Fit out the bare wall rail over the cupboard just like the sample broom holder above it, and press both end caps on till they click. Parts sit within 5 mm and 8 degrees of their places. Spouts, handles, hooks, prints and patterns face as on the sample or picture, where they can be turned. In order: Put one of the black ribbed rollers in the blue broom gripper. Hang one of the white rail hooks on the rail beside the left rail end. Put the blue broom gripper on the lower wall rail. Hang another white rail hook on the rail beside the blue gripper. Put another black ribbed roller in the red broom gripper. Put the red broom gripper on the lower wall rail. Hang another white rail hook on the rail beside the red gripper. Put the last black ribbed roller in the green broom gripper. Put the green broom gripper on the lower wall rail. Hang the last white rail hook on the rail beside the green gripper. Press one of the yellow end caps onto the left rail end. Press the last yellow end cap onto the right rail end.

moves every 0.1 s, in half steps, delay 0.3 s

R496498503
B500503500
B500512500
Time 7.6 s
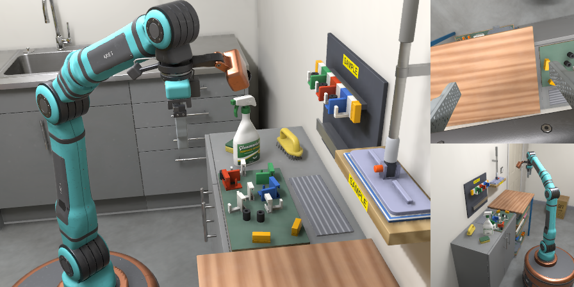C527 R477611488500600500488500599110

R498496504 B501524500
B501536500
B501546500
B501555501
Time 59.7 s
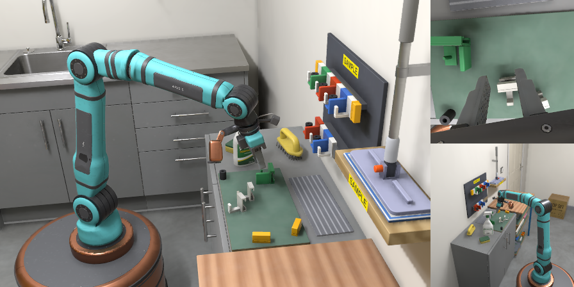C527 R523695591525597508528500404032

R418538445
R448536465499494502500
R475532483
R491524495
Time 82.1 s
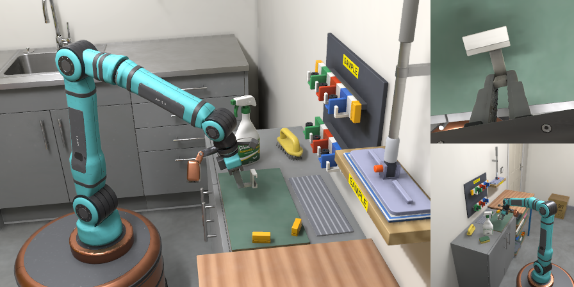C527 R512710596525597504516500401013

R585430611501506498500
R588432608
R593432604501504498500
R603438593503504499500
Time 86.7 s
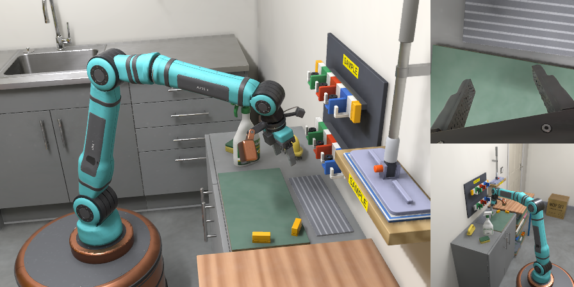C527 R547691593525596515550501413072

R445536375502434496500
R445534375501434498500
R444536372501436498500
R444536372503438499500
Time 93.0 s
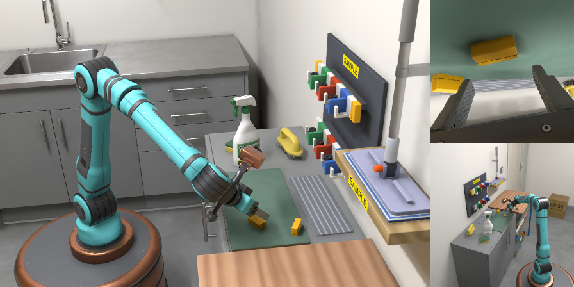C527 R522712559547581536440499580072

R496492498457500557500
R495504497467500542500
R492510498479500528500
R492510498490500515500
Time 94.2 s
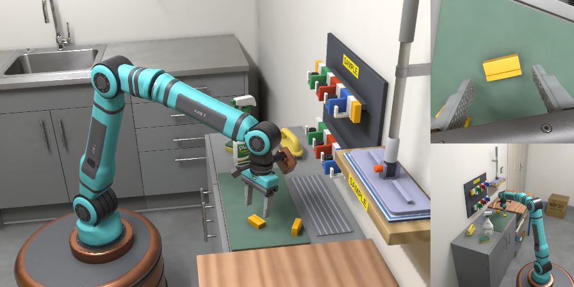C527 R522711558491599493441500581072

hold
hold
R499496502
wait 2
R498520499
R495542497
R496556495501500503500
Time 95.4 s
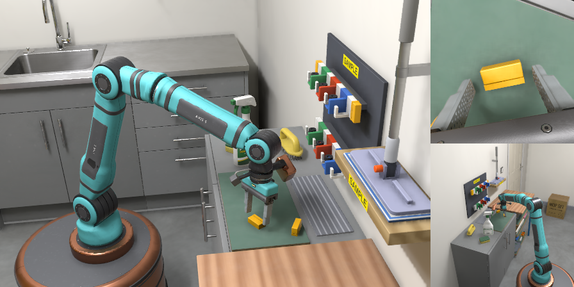C527 R521720557490599493441499581072

R497498501501500498460
R497496501500500500460
R499494502500500500490
R499478502500500500490
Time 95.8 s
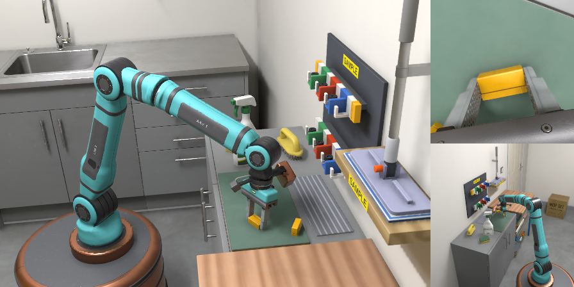C527 R521723557491599493441500581051

R500454504501500498490
R507428522506502492500
R520412544515506483500
R536416575533514470500
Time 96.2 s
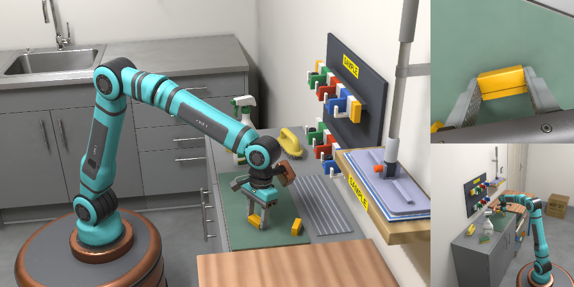C527 R521721557490599494441499581051

R549428597549522458500
R555444607560530450500
R558452611563534447500
R560456611567538449500
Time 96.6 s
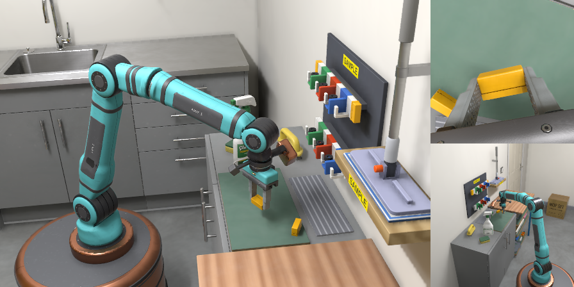C527 R526706567505599510446495584051

R560456611569542452500
R559456609572544456500
R556456605572546460500
R555456602572548465500
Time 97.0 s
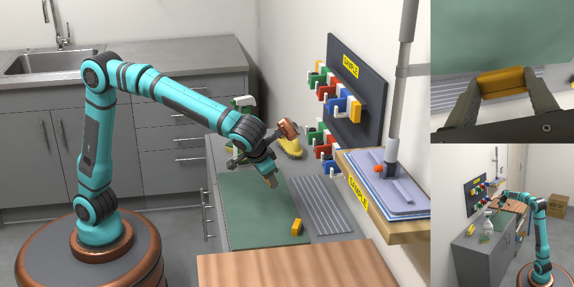C527 R535700584535586537459478588051

R555456600574550470500
R554456597574552473500
R553458594576552478500
R552458592576552483500
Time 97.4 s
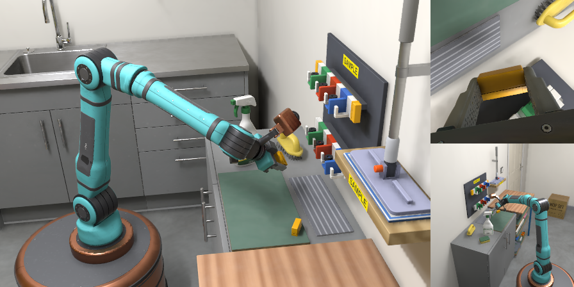C527 R545692602564555554475449582051

R548460590578550488500
R547462587578550493500
R547464587578548497500
R549468588572544501500
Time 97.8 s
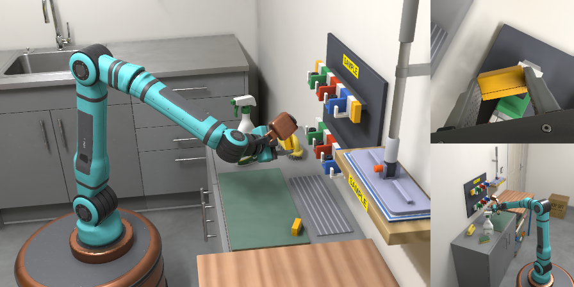C527 R555685618585522548489419557051

R554470584563536503500
R566476561546526503500
R578482533529516501500
R575490511
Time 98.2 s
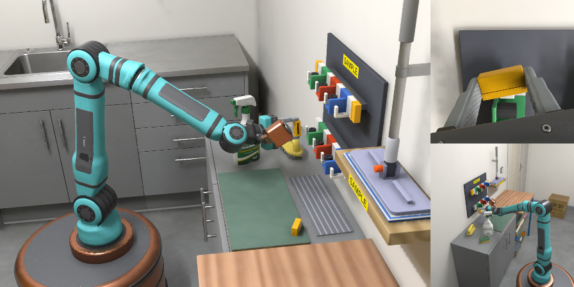C527 R564679633596503528498402517051

R560494501504502500500
R532494499
hold
hold
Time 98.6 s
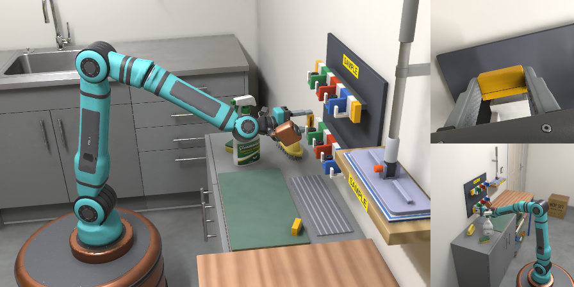C527 R577677639598500519500400500051

hold
hold
R497498496
R497498492501498498500
R497498487
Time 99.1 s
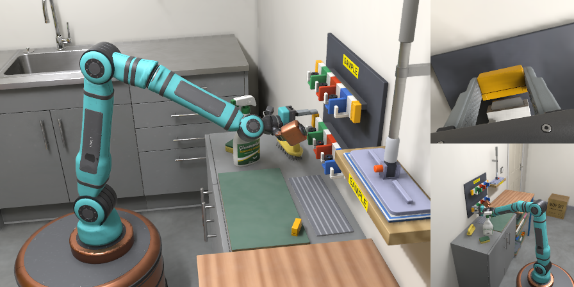C527 R580676639598500519500400500051

R500496487
R500496487500500500500
R499496488
R498498490
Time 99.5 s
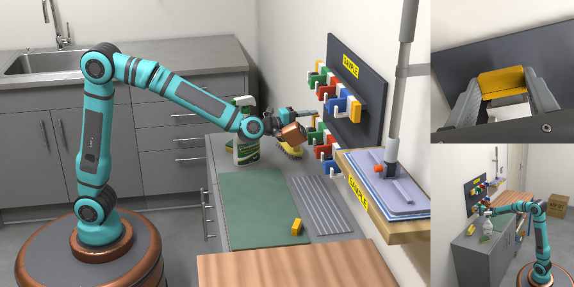C527 R580677637598500520500400500051

R497498492
hold
hold
R499496488
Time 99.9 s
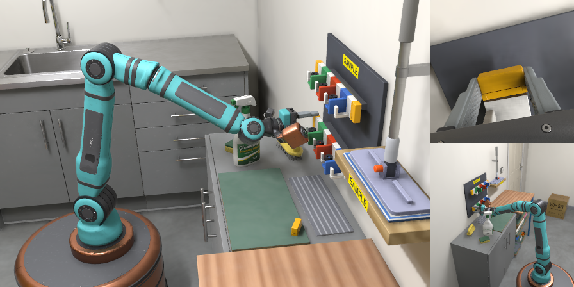C527 R580677635598500520500400500051

R500496482
R499496479
hold
hold
R500498478
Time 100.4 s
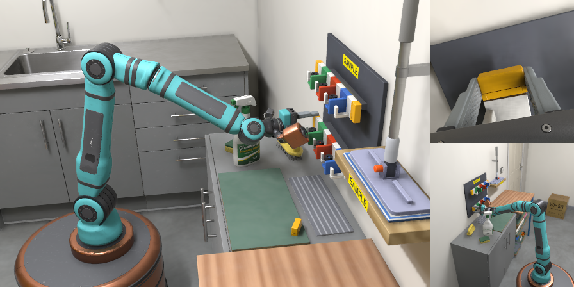C527 R580677635598500521500400500051

R501498471
R502496470
hold
R501496471
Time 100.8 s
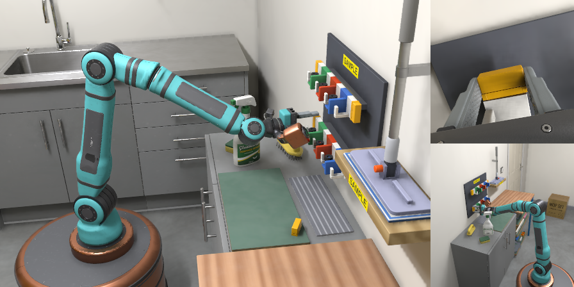C527 R580677635598500522500400500051

hold
hold
R501496480
R499496488
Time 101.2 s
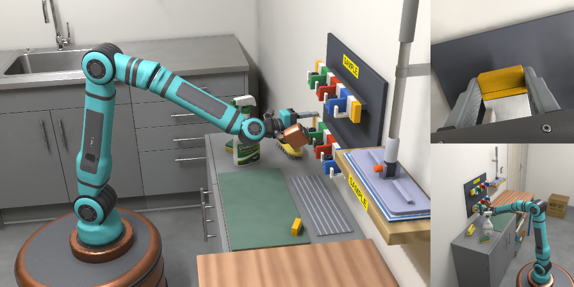C527 R580677635597500522500400500051

R499496497
R499496502
R497496501
hold
hold
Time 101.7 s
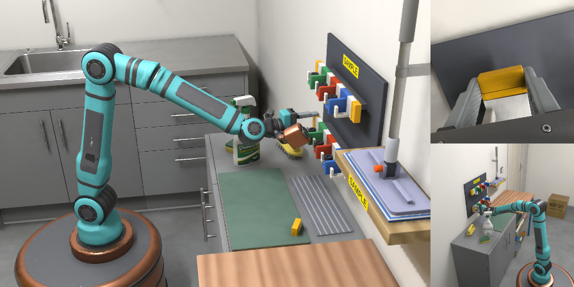C527 R580677635598500521500400500051

R498496495
R498496495500504500513
hold
hold
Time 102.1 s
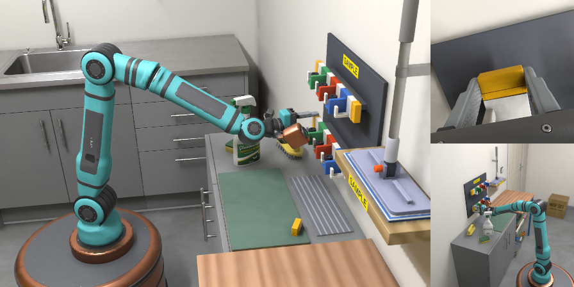C527 R580677635598500521500400500051

R497498501
hold
hold
R476498499
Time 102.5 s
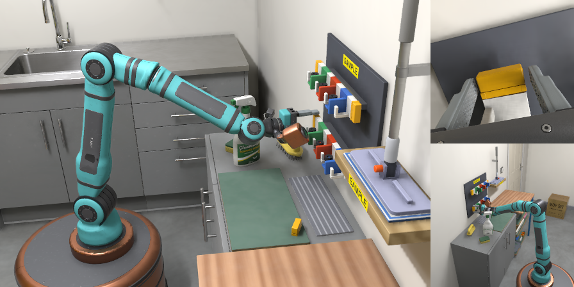C527 R580676634598500520500400500064

R453500496
R423504479494500504500
R407512457485498508500
R413528424468496519500
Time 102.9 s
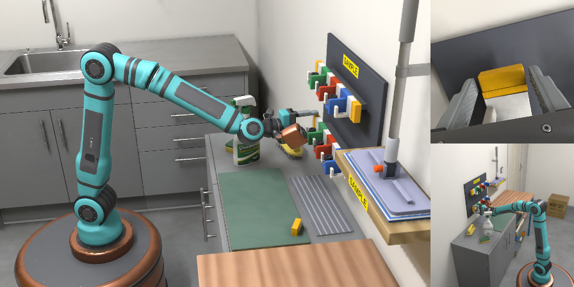C527 R578677634598500520500400500064

R428542398453494530508
R450550378440492539500
R462554368433492542500
R467552362430492540500
